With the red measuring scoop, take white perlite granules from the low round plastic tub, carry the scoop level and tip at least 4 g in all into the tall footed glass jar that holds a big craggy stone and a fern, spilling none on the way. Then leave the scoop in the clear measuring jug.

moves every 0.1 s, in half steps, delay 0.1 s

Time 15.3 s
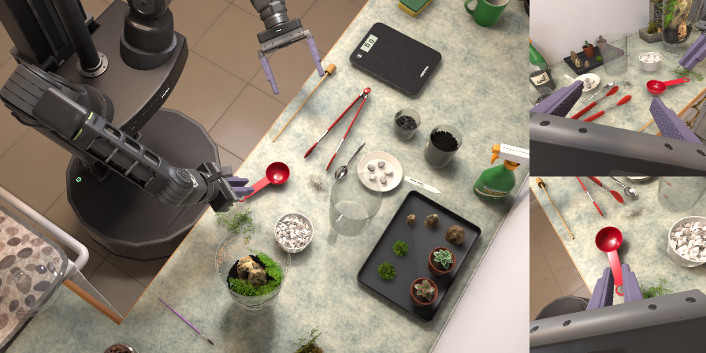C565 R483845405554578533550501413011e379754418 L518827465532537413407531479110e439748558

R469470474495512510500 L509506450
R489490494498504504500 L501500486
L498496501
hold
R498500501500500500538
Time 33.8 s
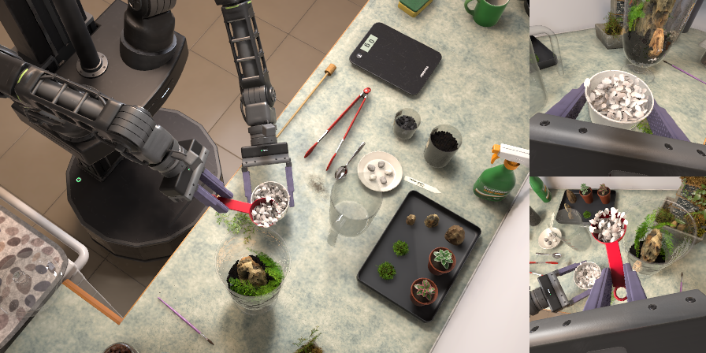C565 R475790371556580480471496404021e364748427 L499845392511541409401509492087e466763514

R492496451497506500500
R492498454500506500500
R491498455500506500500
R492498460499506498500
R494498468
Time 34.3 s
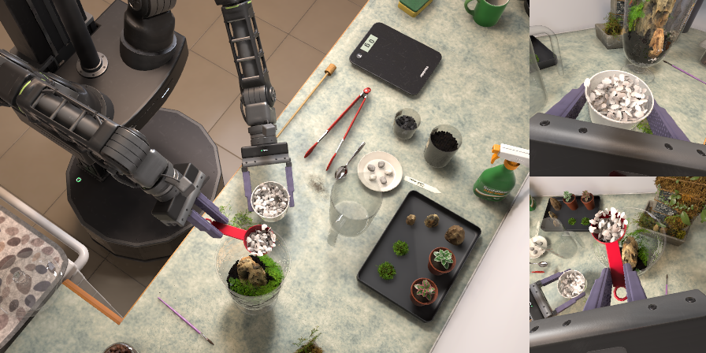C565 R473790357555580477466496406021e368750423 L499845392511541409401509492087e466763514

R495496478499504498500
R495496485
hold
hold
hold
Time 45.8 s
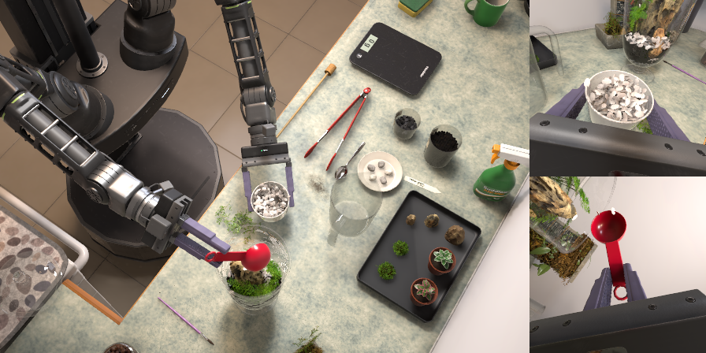C565 R476776338584512447545430555021e355749427 L499845391511541409401509492087e466763514

R500500497516502500500
R500500497516500500500
R497502497517500498500
R499500496517502498500
R499502496516502500500
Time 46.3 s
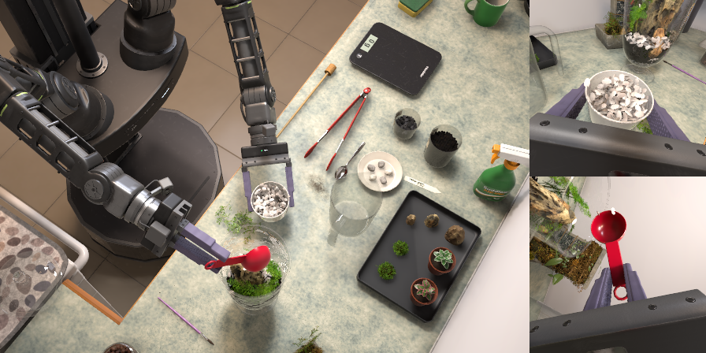C565 R476777336583519448545422543021e356749427 L499845391511541409401509492087e466763514

R499500496516502500500
R497500497518502500500
R497502497521504500500
R496506498524506500500
R496506498524506500500
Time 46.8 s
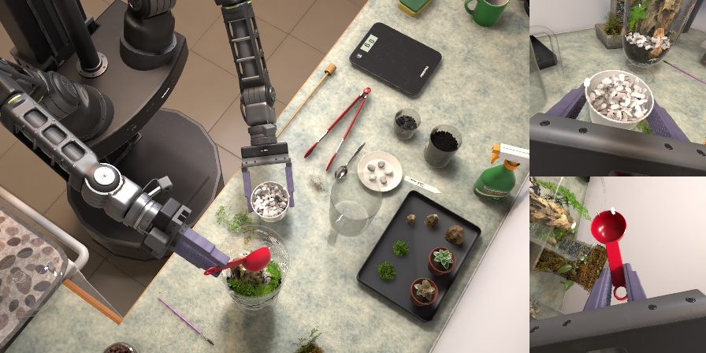C565 R475777334582527449545416529021e357749425 L499845391511541409401509492087e466763514

R496506498524506500500
R496506498526508499500
R496506501531510500500
R494512505547518499500
R489516509561526500500
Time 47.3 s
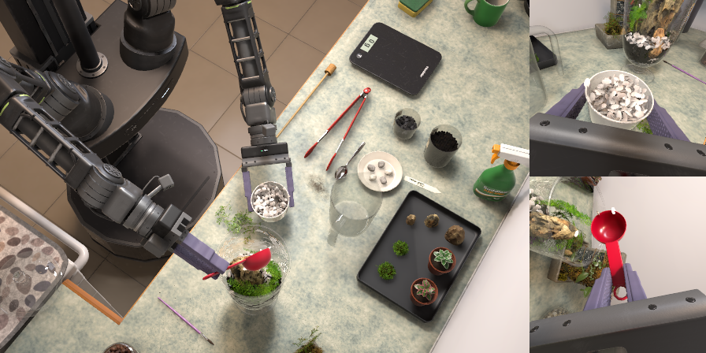C565 R475780334579539452546411504021e359750424 L499845391511541409401509492087e466763514

R488518513568532499500e532504491
R487516519568534499500
R492514531568534499500
R490514538565536499500
R493510551564538498500
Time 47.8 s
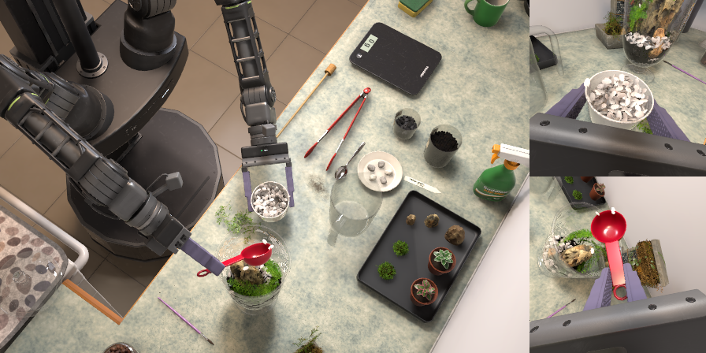C565 R472785339566567466534433434021e368751421 L499845391511541409401509492087e466763514

R497508561561540498500 L498498501499500498500
R500506571558542497500 L500498503499500496500
R503506580551540498500 L500498503501500492500
R506506584544534499500 L503496503501500486500
R508510586535524501500 L504498505503498482500
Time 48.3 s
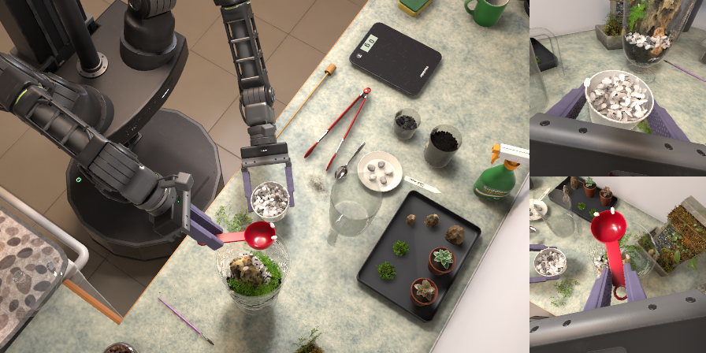C565 R472787354559578480503474404021e369751422 L499845391512540409401512492087e465763513

R509520584525512505500 L503498503502498477500
R509530582515502505500 L504496502502500475500
R504542575508496506500 L504496502502500475500
R496550566504492507500 L504496502503500476500
R490560556503490510500 L504498502503500476500
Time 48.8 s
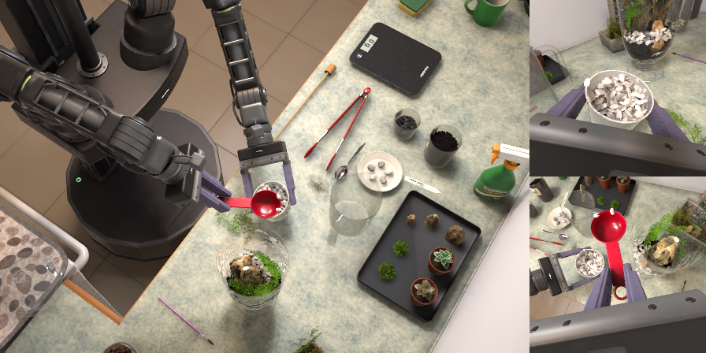C565 R475797378554584492494494400021e365749426 L500844392521538410407535492087e459760508

R484568548502488511500 L504496502502498475500
R481572543499488514500 L504496502502498475500
R480570538500490516500 L503494503500500476500
R482566531500490518500 L503496503502500477500
R487560525499492520500 L503498503503500482500
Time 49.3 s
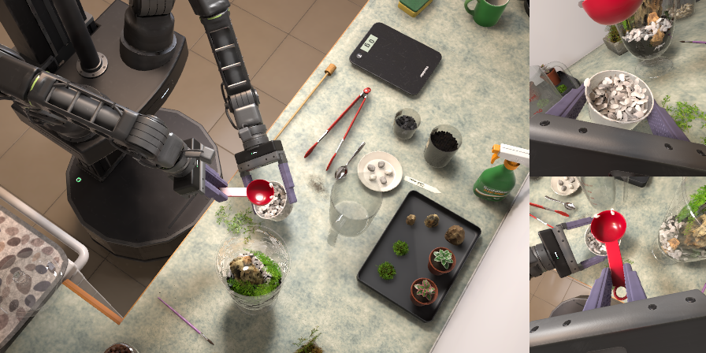C565 R471814389545589498504495400021e364748427 L502844392529534411416554493087e454759504

R493548516499496520500 L501496502502500487500
R496536511499498520500 L500496503501500492500
R500522506497498515500
R501512504499500511500
R500504503500500506500 L498498501
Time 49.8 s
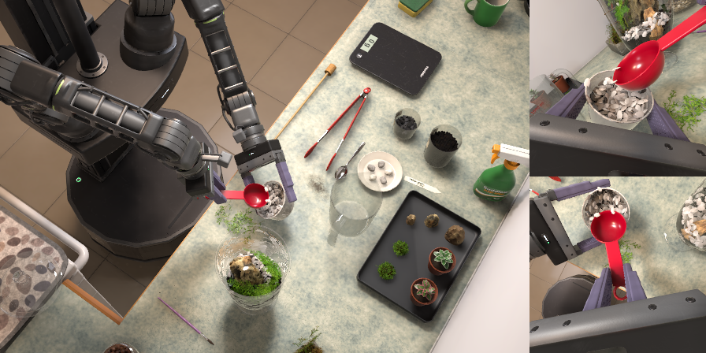C565 R470826393527596498509496401021e374750425 L502844392533532411422563494087e451759502

hold
R497498503
hold
hold
hold
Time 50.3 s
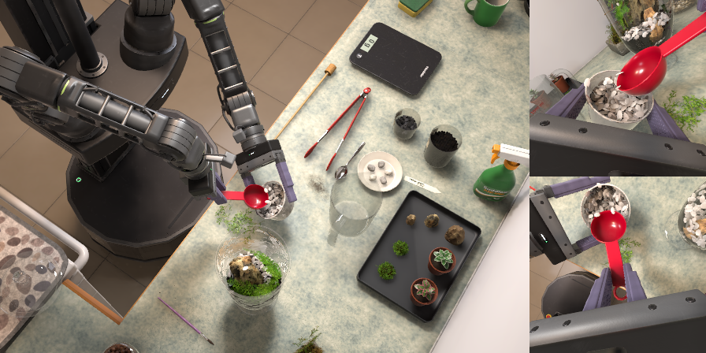C565 R470827393526597498509496401021e374750425 L502844392533532411422563494087e451759502

hold
hold
hold
hold
hold
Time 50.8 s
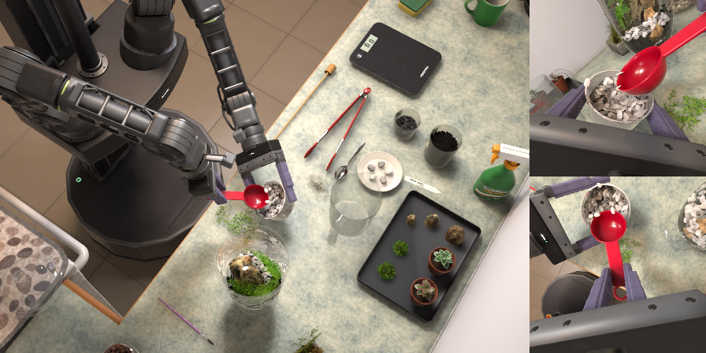C565 R470827393526597498509496401021e374750425 L502844392533532411422563494087e451759502

hold
hold
hold
hold
hold
